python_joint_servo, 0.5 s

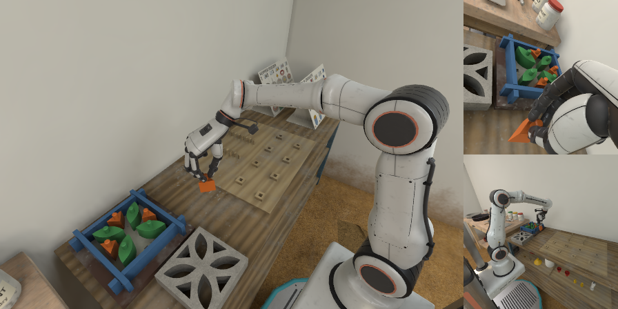R joints 6 12 96 19 78 -109, 604 85 199, -1 3 -100, 40 92 2, 5, tips 22 53 176, 34 78 177, 9 80 177, -14 61 80, -31 59 72. Torso joints 418. Base. Camera 165 440 736, 52 -58 -63, -74 -67 1
arm.servo_j([0.103, 0.208, 1.677, 0.325, 1.357, -1.902])
arm.gripper.move(0.005)
arm.move_thumb(0.022, 0.053, 0.176)
arm.move_index(0.034, 0.078, 0.177)
arm.move_middle(0.009, 0.080, 0.177)
arm.move_ring(-0.014, 0.061, 0.080)
arm.move_little(-0.031, 0.059, 0.072)
torso.move(0.418)
base.move(0.000, 0.000, 0.000)

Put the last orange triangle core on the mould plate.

arm.servo_j([-0.140, 0.489, 1.305, 0.208, 1.710, -2.255])
arm.gripper.move(0.000)
arm.move_thumb(0.022, 0.063, 0.173)
arm.move_index(0.032, 0.074, 0.176)
arm.move_middle(0.008, 0.075, 0.175)
arm.move_ring(-0.015, 0.061, 0.080)
arm.move_little(-0.030, 0.059, 0.073)
